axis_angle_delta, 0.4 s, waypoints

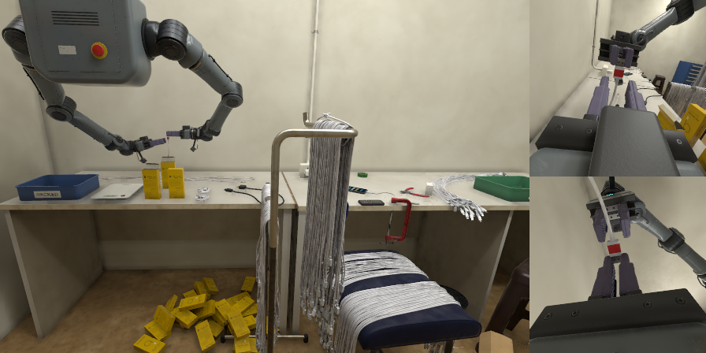R 512 -59 271, 0 100 0, -100 0 0, 11. L 511 -17 228, 0 -98 20, -100 0 0, 28. Base. Camera -985 -529 440, 96 -5 -27, -4 -100 2

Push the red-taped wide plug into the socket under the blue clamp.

right position: 0.0 0.0 0.0; gripper: 0.0
left position: 0.1 -2.7 0.3; rotation: -0.78 0.46 0.42 0.8
